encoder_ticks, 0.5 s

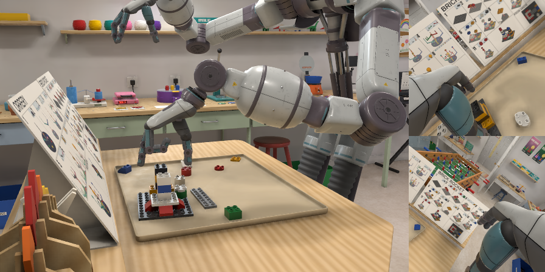R joints 66 57 -34 120 56 -94 43, 650 -300 427, 0 0 -100, 100 0 0, 119, tips 21 -14 152, 30 130 154, 6 130 155. L joints 38 29 -24 99 33 -72 6, 731 196 102, 1 -1 -100, -94 35 -1, 70, tips 22 2 153, 22 -122 155, 8 -54 93. Torso joints 543. Camera 1064 1140 390, -42 -88 -22, -90 43 -1
2800,2695,1659,3409,2680,978,2536,119,21,-14,152,30,130,154,6,130,155,2479,2377,1774,3169,2429,1234,2119,70,22,2,153,22,-122,155,8,-54,93,543

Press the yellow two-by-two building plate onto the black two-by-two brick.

2799,2695,1658,3408,2679,978,2536,119,21,-14,152,30,130,154,6,130,155,2490,2431,1706,3176,2704,1249,1764,40,22,-19,142,21,-102,152,8,-54,92,544
